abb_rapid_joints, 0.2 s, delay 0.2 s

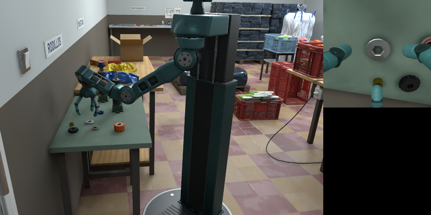R joints 64 49 66 -36 -101 -113, 270 -524 65, 7 -1 -100, 79 61 5, 82, tips 0 -49 153, 43 25 153, -43 25 152. Torso joints 547. Base. Camera 1015 725 636, -68 -64 -36, -69 73 2
MoveAbsJ [64.5,48.6,66.2,-36.2,-100.7,-112.7], vmax, fine, tool0;
g_MoveTo 81.9;
Set_thumb [0.0,-49.5,152.5];
Set_index [42.6,24.6,152.5];
Set_middle [-42.6,24.6,152.3];
Set_torso [546.7];
Set_base [0.0,0.0,0.0];

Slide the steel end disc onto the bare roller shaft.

MoveAbsJ [62.5,49.0,64.5,-39.1,-98.9,-116.2], vmax, fine, tool0;
g_MoveTo 81.6;
Set_thumb [0.0,-49.2,152.5];
Set_index [43.0,24.4,153.0];
Set_middle [-42.9,24.3,152.9];
